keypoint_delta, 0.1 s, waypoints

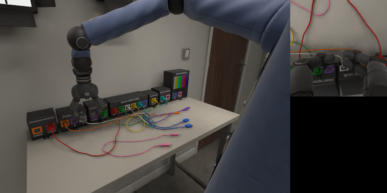R -271 338 672, -4 100 7, -93 -1 -38, 19, tips 0 -21 158, 15 20 160, -15 21 160. Base. Camera 423, 0 33 95, 100 0 0

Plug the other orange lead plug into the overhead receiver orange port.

R588501546503499492507500510t500500500i500500500m500499500 B500500500
